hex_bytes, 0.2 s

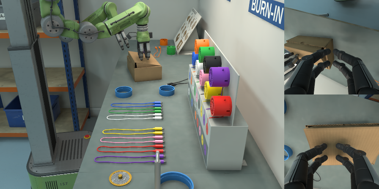R 1 488 1525, 3 100 1, -21 0 98, 22, tips 19 -19 146, 18 19 146, -18 19 147, -18 -19 147. L -117 482 1715, 37 88 -30, -9 35 93, 4, tips 18 10 146, 18 -10 146, -18 -11 146, -18 11 147. Base. Camera 608, -1 43 90, 100 2 0

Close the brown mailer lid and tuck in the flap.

821803841800800800D35800800800800800800800800800800800800800800800800800800F7B800800800800800800800800800800800800800800800
